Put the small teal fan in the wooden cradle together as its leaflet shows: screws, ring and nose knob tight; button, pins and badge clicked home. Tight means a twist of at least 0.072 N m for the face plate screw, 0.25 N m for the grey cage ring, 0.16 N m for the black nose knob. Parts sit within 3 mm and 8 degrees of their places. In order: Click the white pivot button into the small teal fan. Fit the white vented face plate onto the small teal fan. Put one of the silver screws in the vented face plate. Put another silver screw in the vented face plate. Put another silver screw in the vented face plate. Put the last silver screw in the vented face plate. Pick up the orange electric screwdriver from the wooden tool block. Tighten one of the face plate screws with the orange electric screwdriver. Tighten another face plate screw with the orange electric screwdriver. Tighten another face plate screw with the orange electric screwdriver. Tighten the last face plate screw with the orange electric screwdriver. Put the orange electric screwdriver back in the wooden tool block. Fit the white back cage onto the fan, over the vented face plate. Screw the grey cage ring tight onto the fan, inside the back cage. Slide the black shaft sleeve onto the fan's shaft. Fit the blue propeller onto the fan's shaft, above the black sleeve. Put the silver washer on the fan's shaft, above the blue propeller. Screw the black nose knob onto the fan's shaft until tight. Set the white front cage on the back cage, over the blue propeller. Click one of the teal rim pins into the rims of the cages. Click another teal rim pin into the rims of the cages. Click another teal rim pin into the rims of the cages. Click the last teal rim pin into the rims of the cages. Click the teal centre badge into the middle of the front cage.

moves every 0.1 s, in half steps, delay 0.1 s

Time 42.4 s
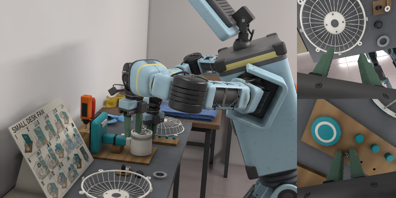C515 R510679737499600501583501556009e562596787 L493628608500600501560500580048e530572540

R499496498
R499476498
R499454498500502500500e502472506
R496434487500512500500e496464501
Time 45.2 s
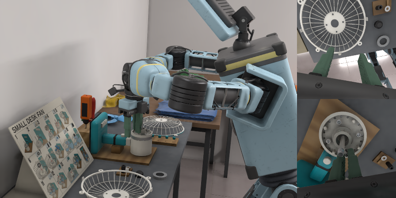C515 R494652689499600501556501417008e536583753 L493628608500600501560500580048e530573540

R500516500
hold
hold
hold
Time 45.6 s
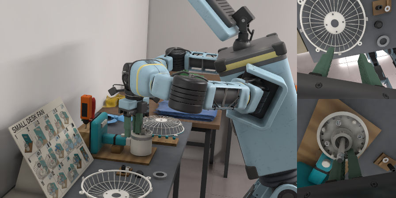C515 R494655689499600501556501417008e536585752 L493628608500600501560500580048e530573540

R500500500500502500512
hold
hold
hold
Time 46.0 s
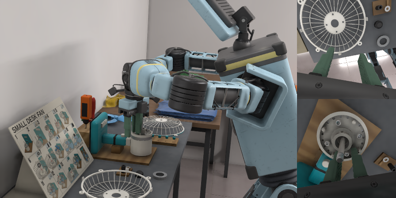C515 R494655689499600501555501417020e536585752 L493628608500600501560500580048e530573540

R500490500
R500474500
R493454511500492500500
R478440528500482500500
R462432546500472500500
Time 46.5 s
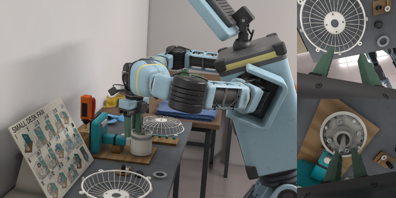C515 R493649690499600501557501418020e536582753 L493628608500600501560499580048e530573540

R452432558500462500500
R448432565500458500500
R446432566500458500500
R446432566500458500500
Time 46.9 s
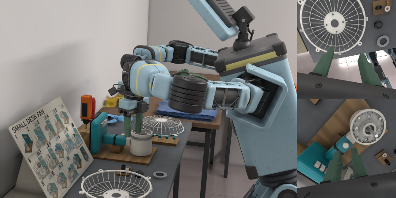C515 R484634702499600500576501436020e538576757 L493628608500600501560500580048e530573540

R446434566500458500500
R449438563502460499500
R455444555502462499500
R464456543500470500500
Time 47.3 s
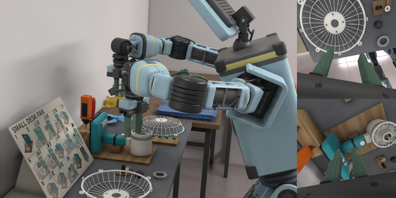C515 R472620716499600500592501462020e538571756 L493628608500600501560500580048e530573540

R476472529500482500500
R488486514500490500500
R495494504
hold
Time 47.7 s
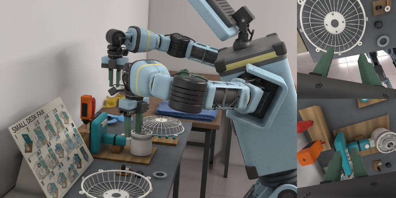C515 R467613723500600499597500477020e537569753 L493628608500600501560500580048e530573540

hold
hold
B509501500
B524504500
